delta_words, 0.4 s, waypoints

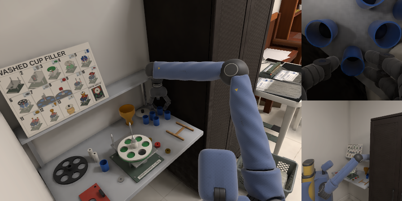R -14 785 1125, 1 100 8, -99 0 10, 42, tips 0 -33 177, 15 31 178, -15 32 178. Base. Camera 838, -5 54 84, 100 10 0

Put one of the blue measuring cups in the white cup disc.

R right 0 close 25t500509500i500491500m500491500 B500500500
